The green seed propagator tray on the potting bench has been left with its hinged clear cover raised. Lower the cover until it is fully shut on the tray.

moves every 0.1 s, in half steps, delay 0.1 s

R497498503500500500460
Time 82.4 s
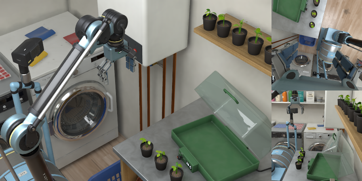C539 R478778612500600501421501439120

R513498501501500498460
R534498497503502495460
R565500495506504490460
R591498492510506485461
R609498489511506480500
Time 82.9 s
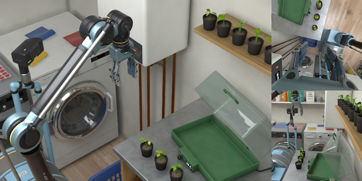C539 R490777610506600505419508441057

R613498488511506478500
R613500490511506478500
R615500487511506478500
R615502489511506478500
R613502490511506478500
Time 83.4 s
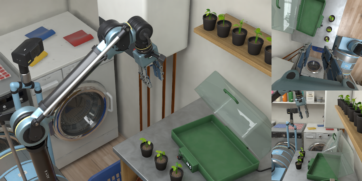C539 R519778607523596514420527447046

R614504492511506480500
R614504492511506480500
R616508493511508478500
R614508492511508478500
R614512494511506478500
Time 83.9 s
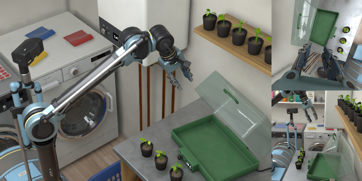C539 R549779604539589522423545455046

R613514496511506478500
R612520499511506478500
R610526501511506480500
R597530505510506485500
R577532508
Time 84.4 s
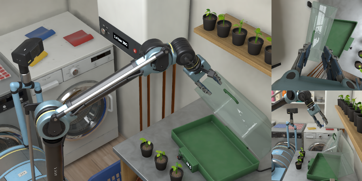C539 R577785602554580528429560464046

R553530511
R536526511
R519518509
hold
hold
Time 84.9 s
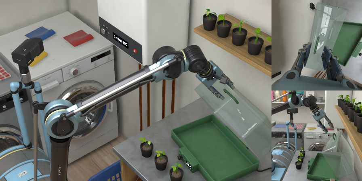C539 R585791604555579528429561465046

hold
hold
hold
R497498505
R496498507
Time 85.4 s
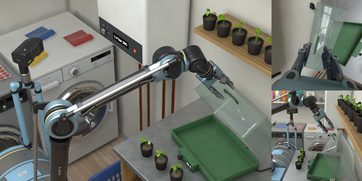C539 R585791604555579528429561465046

hold
hold
R499498502
hold
R501502504
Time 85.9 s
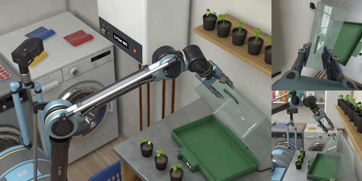C539 R585791604555579528429561465046

R511514509
R521528515
R531542521
R531544521499500498500
R526536518
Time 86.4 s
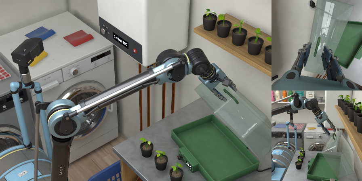C539 R591799608555579528430562465046

R513522511
R506510507
hold
R499498502498500501462
hold
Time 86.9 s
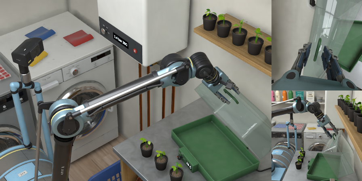C539 R593802609555579527430562464045

R499500502
hold
hold
R499500502500498500500
hold
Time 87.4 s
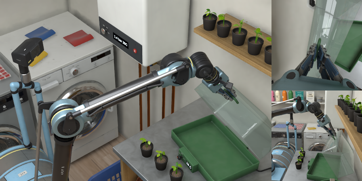C539 R593802609555579527430562465010

hold
R482506495501498498500
R462514483504498493500
R436526472505498488500
R424536465506500484500
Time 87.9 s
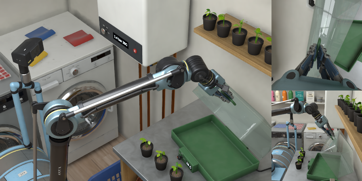C539 R587804606559575530433566466010

R417548462506500484500
R419554462506500484500
R424560465506500484500
R427566466506500484500
R431572469506500484500
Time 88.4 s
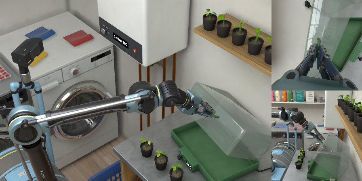C539 R567818596570563535444578472009

R436576472506500484500
R443582474506500484500
R449584479506500486500
R458578482507500488500
R468568488505500488500
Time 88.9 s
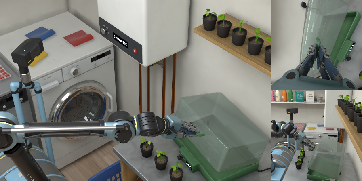C539 R553838588578549539456587478010

R477554492504500491500
R482544496503500495500
R489532499501500498500
R492524500499500498500
R494516502499500498500
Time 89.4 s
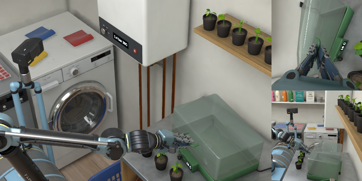C539 R549849586581542541462591480009

R496512501500500500500
hold
hold
R499502502498500501530
hold
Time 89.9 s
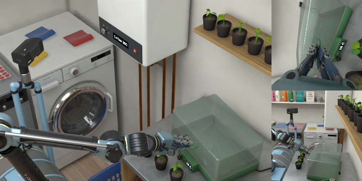C539 R548850586581542541463591481014

hold
R499500504
R495498504
R480488495
R461474486
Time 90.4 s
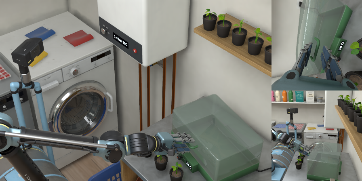C539 R547850586581542541463591480040

R441452475
R431434469
R431416469
R441410475
R456420483
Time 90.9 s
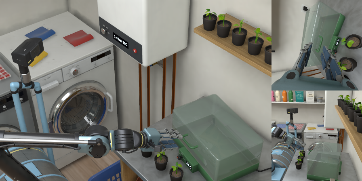C539 R532833578581543541462590480040

R473440491
R487466499502500499500
hold
R499496504
hold
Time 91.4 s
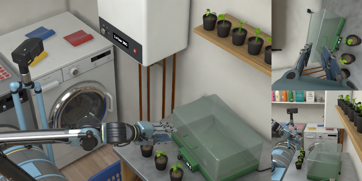C539 R528825576581542541463591481040

hold
R499500504
hold
R502500506
hold
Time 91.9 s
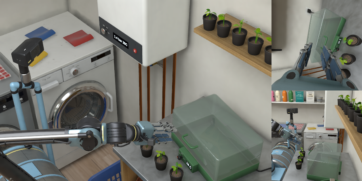C539 R528825576581542541463591481040

R499500504
hold
hold
hold
hold
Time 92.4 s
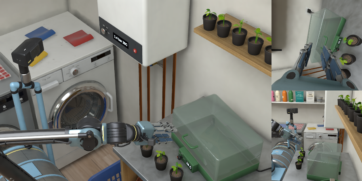C539 R528825576581542541463591481040

hold
hold
hold
hold
hold
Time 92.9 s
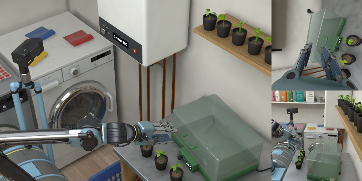C539 R528825576581542541463591481040

hold
hold
hold
hold
hold
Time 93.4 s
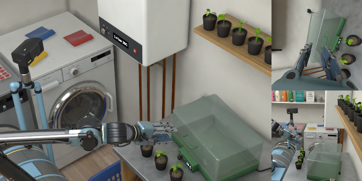C539 R528825576581542541463591481040

done
